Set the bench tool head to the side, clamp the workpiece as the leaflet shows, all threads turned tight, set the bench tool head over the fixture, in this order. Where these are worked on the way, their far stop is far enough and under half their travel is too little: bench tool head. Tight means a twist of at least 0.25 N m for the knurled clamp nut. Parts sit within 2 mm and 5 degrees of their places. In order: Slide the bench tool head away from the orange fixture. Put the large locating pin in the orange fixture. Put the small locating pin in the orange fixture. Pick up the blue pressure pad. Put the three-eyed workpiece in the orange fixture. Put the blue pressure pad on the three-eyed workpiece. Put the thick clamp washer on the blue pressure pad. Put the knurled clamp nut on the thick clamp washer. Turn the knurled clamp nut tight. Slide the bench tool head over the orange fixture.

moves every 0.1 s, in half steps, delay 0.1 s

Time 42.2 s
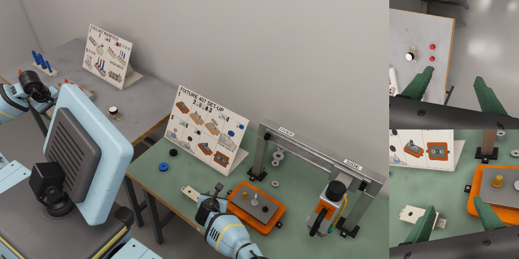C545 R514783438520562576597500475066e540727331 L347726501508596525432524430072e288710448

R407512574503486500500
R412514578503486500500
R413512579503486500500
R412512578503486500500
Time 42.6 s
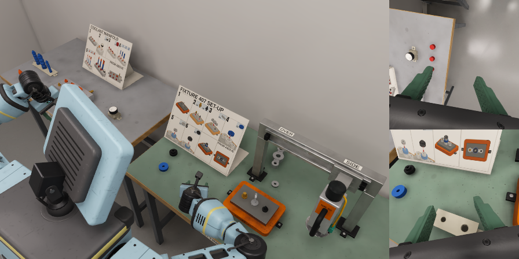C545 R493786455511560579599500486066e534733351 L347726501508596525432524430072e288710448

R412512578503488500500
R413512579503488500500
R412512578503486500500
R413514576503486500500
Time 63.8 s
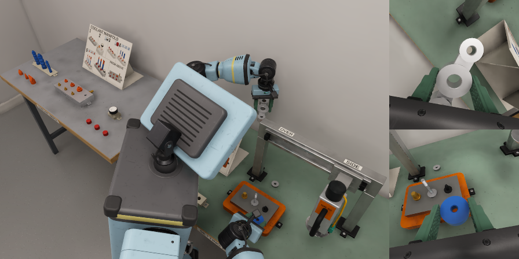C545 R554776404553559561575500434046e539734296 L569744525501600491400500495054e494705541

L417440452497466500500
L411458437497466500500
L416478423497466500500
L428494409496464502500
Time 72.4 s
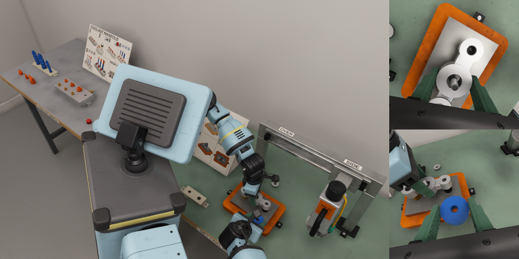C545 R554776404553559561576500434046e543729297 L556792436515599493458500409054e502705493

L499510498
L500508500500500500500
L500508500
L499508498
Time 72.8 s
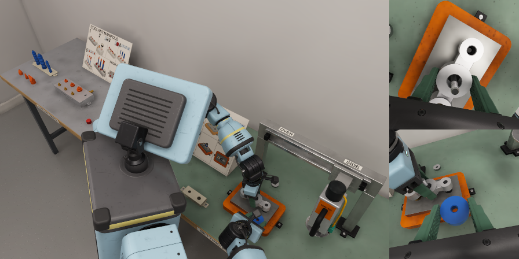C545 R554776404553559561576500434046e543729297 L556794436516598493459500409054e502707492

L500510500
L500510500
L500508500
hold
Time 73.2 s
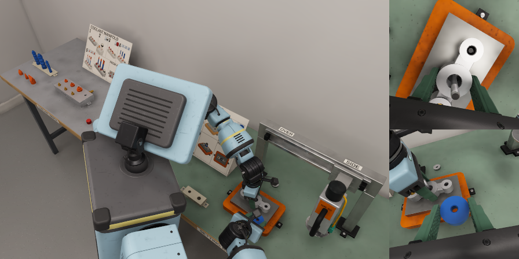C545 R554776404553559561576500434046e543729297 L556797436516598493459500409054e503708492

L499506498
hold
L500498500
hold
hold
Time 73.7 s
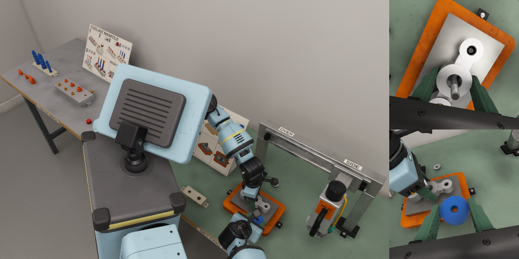C545 R554776404553559561575500434046e543729297 L556797436516598493459500409054e503708492

hold
hold
hold
L500500500500500500516
hold
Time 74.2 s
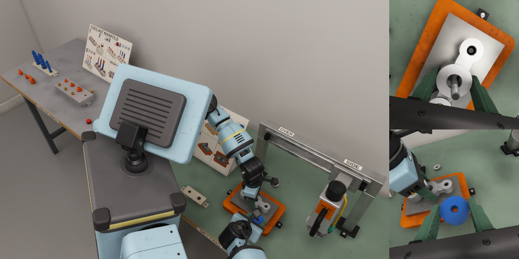C545 R554776404553559561576500434046e543729297 L556797436516598493459500409054e503708492

hold
hold
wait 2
L500498500
L500470500
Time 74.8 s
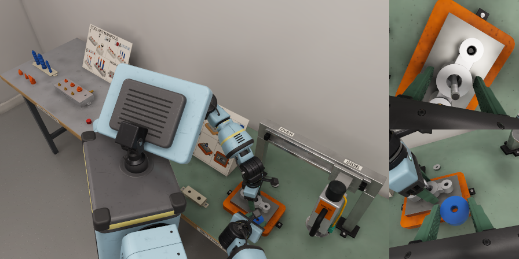C545 R554776404553559561576500434046e543729297 L556797436516598493459500409070e503708492

L496438502
L477436520501496502500
L449456542502490504500
L431478560500486504500
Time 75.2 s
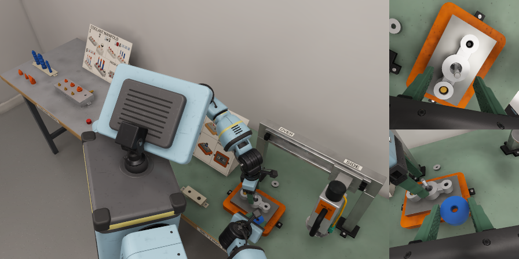C545 R554776404553559561576500434046e543729297 L553785439515599493461500408070e500702496

L421496572500484504500
L417506576501482506500e441482566
L416508574501482506500e437484562
L417508571501482506500e432492562
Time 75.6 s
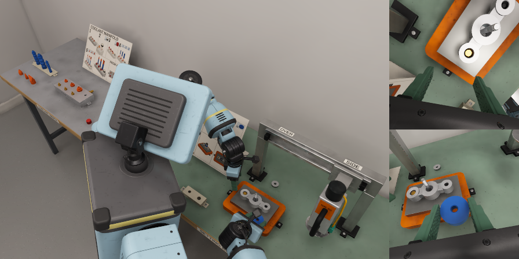C545 R554776404553559561576500434046e543729297 L535784454513599495473499404070e488697510

L416508574501482506500e427498560
L416508574501484506500e417510563
R499498503 L416506574501484506500e404526564
R498494528500504500500 L416508574501482506500e396536560
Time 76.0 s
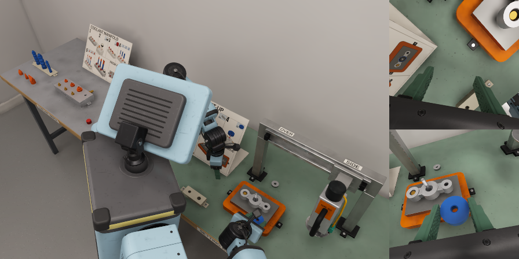C545 R554776404553559561576500434046e543729297 L517786470509600497486498401070e471696525

R495490558500508500500 L417508571503482505500e388540552
R494492565 L418508573503484505500e381542542
R496498555 L417506576501484506500e371542532
R495504545 L415506572501484506500e369534519
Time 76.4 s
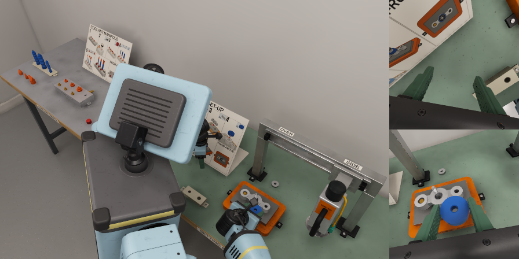C545 R553774416555559559573500432046e548731309 L498787487506600499499499400070e446705536

R495502540 L417504571501484506500e368532504
R498502528 L419506571501482506500e365538492
L418510573501482506500
L425520565502488504500
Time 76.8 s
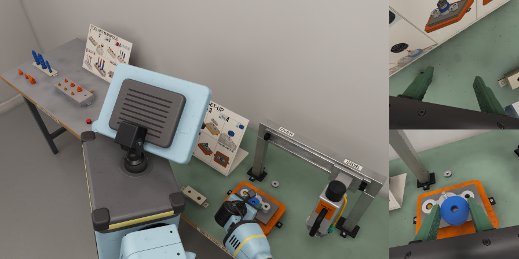C545 R553775423555559559573500432046e550732319 L479789503502600499513499401070e416713538

L439528554501492502500
L450536544501496502500
L457540539e453514481
L472528525e471512485
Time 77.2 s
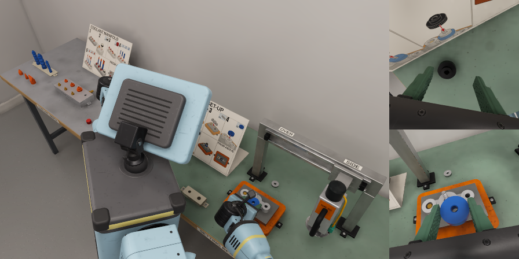C545 R552775423555559559573500432046e550733319 L466795514500600500518500402070e396717532

L491510509
hold
R500500500 L502500499
hold
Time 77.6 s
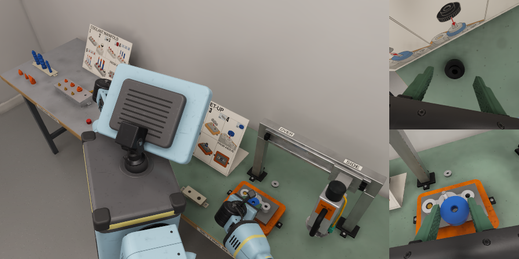C545 R552775423555559559573500432046e550733319 L464798517500600500517500402070e392719530

hold
R507502519
R515504535
R516504543
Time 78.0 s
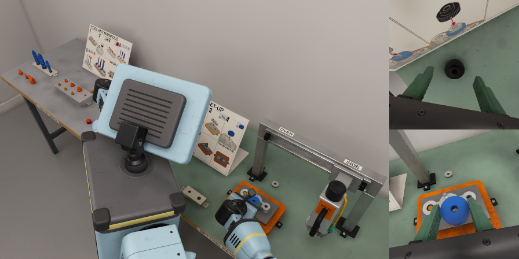C545 R553775426555559559573500432046e551733321 L464798516500600500517500402070e392719530

R516504543
R517504540
R516502537
R509500522
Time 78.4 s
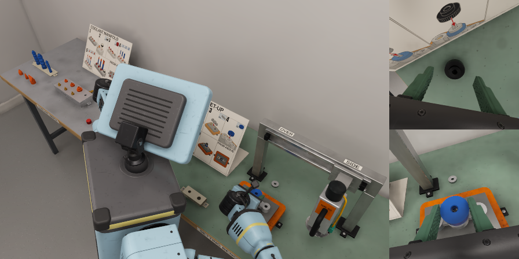C545 R557776435555559559573500432046e552734329 L464798517500600500517500402070e392719531

R502500508
R500500500
hold
hold
hold
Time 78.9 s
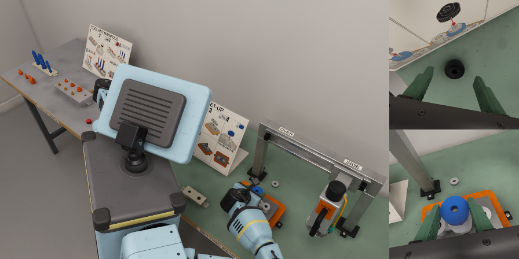C545 R558776437555559559573500432046e552734332 L464798517500600500517500402070e392719531

R500502500
R500508500
R500510500
R500510500499502498500
R500512500
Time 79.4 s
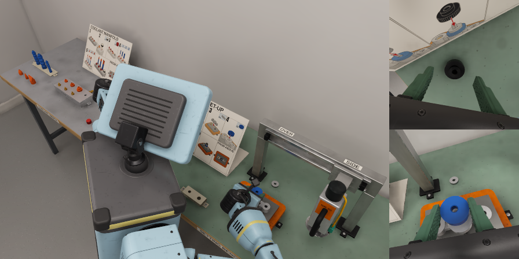C545 R558778437555559559573500432046e552735332 L464798517500600500517500402070e392719531

R500512500500500500500
R500510500
R500510500
R500512500
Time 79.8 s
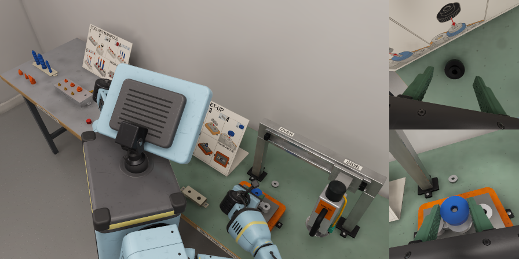C545 R558781437556559559573500431046e551736332 L464798517500600500517500402070e392719530

R500512500
R500510500
R500510500
R500510500
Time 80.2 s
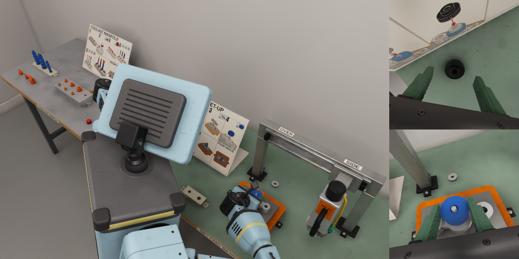C545 R558783437556559559573500431046e551738332 L464798517500600500517500402070e392719530

R500510500
R500510500
R500512500
R500512500
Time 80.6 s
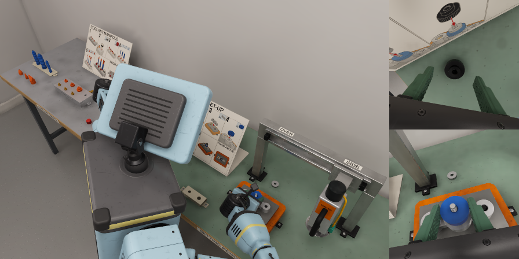C545 R558785437556559559573500431046e551739332 L464798517500600500517500402070e392719530

R500510500
R500510500
R500512500
R500512500
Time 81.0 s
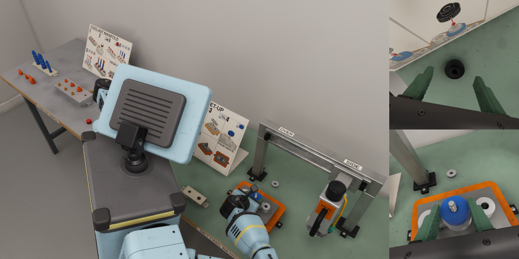C545 R558788437556559559573500431046e550740332 L464798517500600500517500402070e392719530

R500510500
R500512500
R500500500
hold
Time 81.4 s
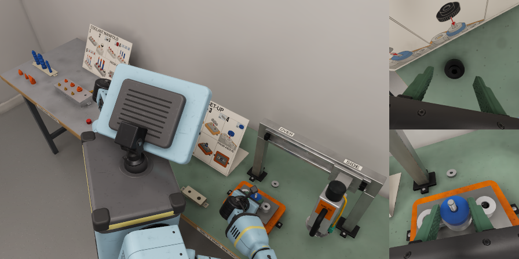C545 R558788437556558559573500431046e550741332 L463798516500600500517500402070e392719531

hold
hold
hold
hold
R500500500500500500516
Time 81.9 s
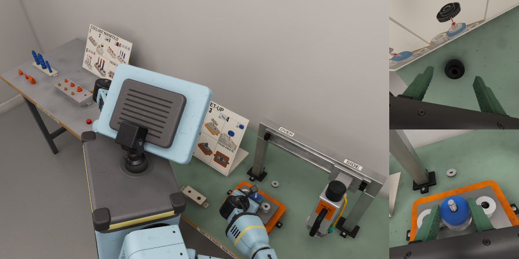C545 R558788437556558559573500431046e550741333 L464798517500600500517500402070e392719530

hold
hold
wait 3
R498494496
R487472482
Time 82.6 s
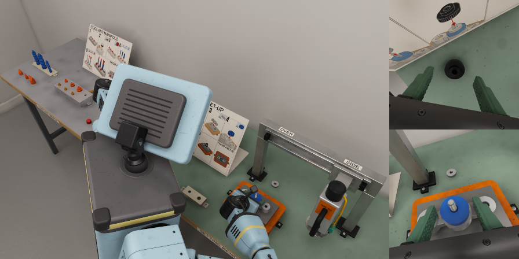C545 R558788437556558559573500431062e550741332 L464798517500600500517500402070e392719530

R489454468496498502500
R527460469488492508500
R572474478483484515500
R594484488479482517500
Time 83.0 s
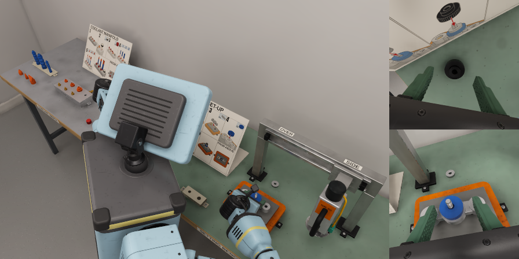C545 R559781432553562558575499434062e552734327 L464798517500600500517500402070e392719530

R601492498480484514500
R603516528488490508500
R562544559494488505500
R535552572496490500500
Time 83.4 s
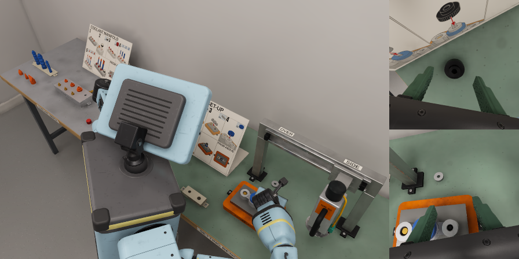C545 R578780432536575556583501445062e554720327 L464798516500600500517500402070e392719531

R516550574499492498500
R509544569
R506540562
R503536561
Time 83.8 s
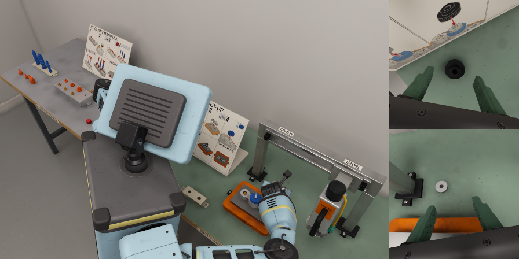C545 R584790448532576557587500450062e553726345 L464798517500600500517500402070e392719531

R500534560
R500532560
R500530555
R500518531
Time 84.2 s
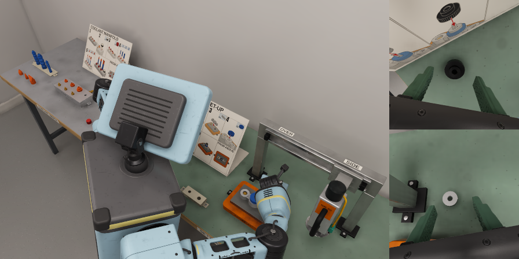C545 R585798461533576557587500450062e550731359 L464798517500600500517500402070e392719531

R500506509
R500500500
hold
hold
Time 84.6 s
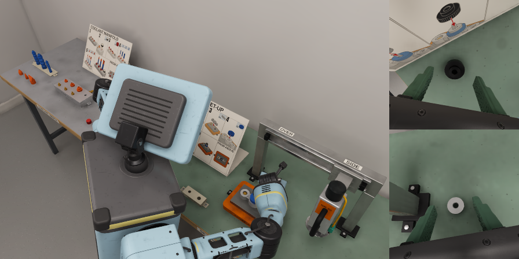C545 R585800465533576557586500450062e548733364 L464798517500600500517500402070e392719531

R501502502500500500490
R507516510
R511532519
R510536515
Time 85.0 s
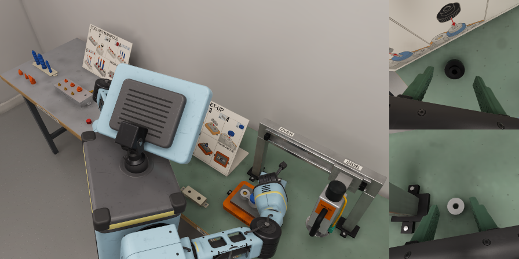C545 R585802466533576557587500450052e547734366 L464798517500600500517500402070e392719531

R503528507
R501514502
hold
hold
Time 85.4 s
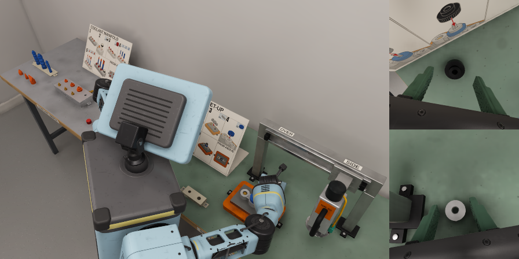C545 R586808469533576557587500450052e544738370 L464798517500600500517500402070e392719531

hold
R500500500500500500460
R500500500500500500460
R500500500500500500460
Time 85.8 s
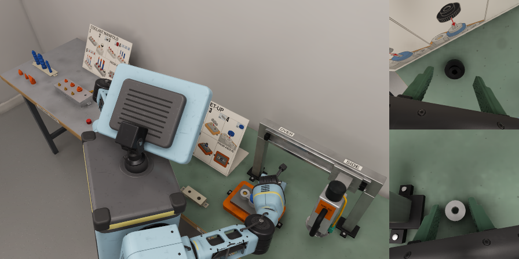C545 R586808469533576557587500450041e544738370 L464798517500600500517500402070e392719530

R500500500500500500466
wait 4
R499496498
R497474493
R493448486
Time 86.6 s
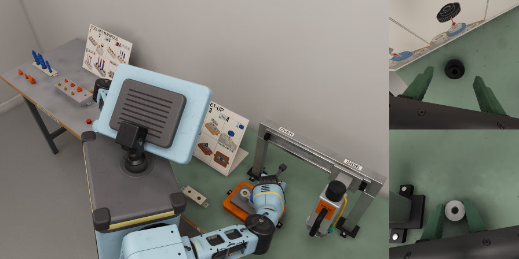C545 R586807469533576557587500450033e544738370 L464798517500600500517500402070e392719531

R484430468
R474424450
R469426437500506500500e530446425
R468434429500512500500
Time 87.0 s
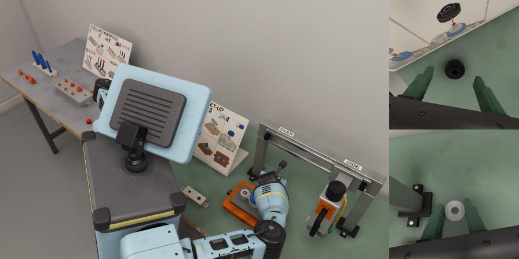C545 R583793462533575557586500450033e550729358 L464798517500600500517500402070e392719530

R469440422498514501500
R470446419498516501500
R463454424500516500500
R451466431500514500500
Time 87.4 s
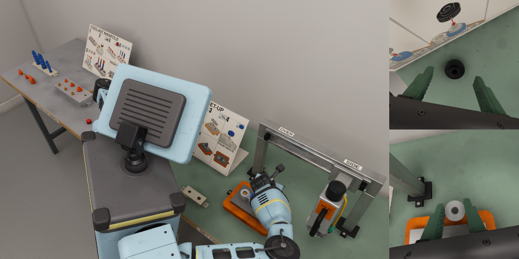C545 R576779445539575553581499441033e554720341 L464798517500600500517500402070e392718531

R442482446498510501500
R439496461
R436506469
R438508472
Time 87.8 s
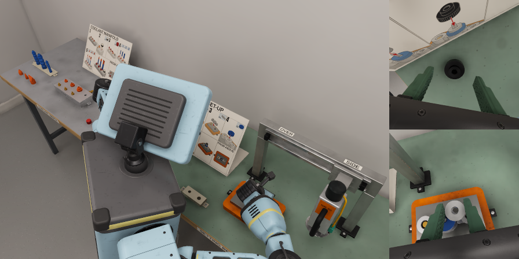C545 R563775433543576550576499435033e554718331 L464798517500600500517500402070e392718531

R461504483
hold
hold
hold
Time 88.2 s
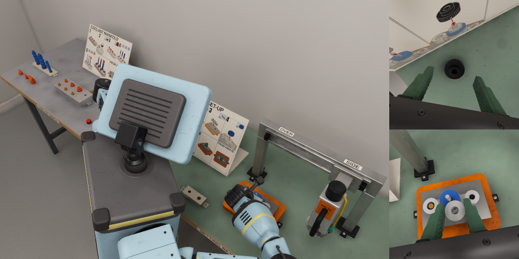C545 R555776429543576549576499435033e554720330 L464798517500600500517500402070e392718531

R506502517
R511504532
R514504538
R513502536
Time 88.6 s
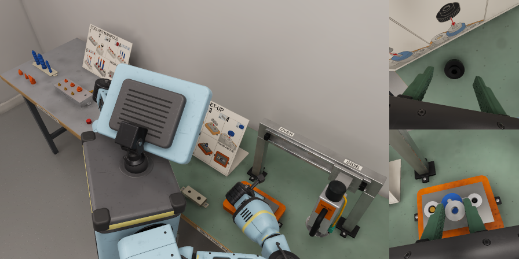C545 R556776432542576549576499435033e554720333 L464798516500600500517500402070e392718531

R508502521
R503500505
R500500500502500499500
hold
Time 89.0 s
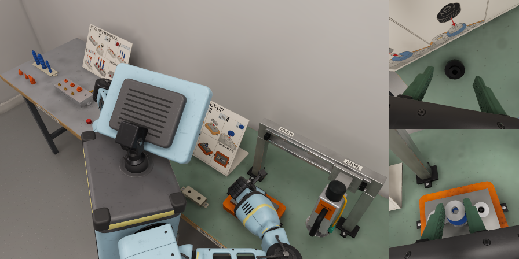C545 R558777437542576549576499435033e554720337 L464798517500600500517500402070e392718531

hold
hold
R499504498
R499508498498500501500
R500510500
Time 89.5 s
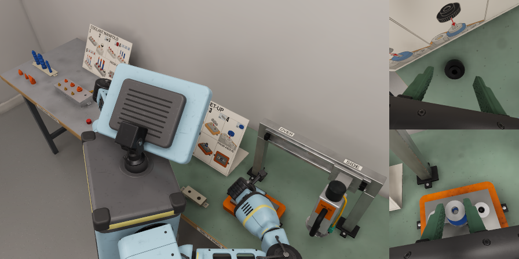C545 R558777437543576550576500435033e554721337 L464798517500600500517500402070e392718531

R500510500
R500512500
R500510500
R498510501
